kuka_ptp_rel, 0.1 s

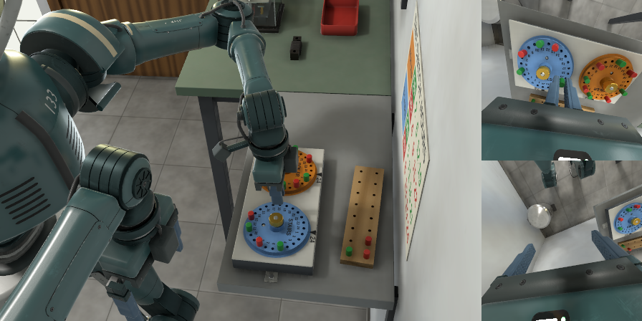R joints 102 34 -79 119 -73 100 -92, 344 -92 247, 0 0 -100, 0 100 0, 110. L joints 70 55 -74 118 -104 93 -108, 408 221 90, 7 1 -100, -19 98 0, 11. Torso joints 414. Base. Camera 653 -405 885, -31 62 -72, 93 36 -9

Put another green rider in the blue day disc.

L: PTP_REL {A1 -0.73, A2 0.68, A3 -0.29, A4 1.26, A5 -0.61, A6 -0.50, A7 0.66}
L: GRIP(6.9)
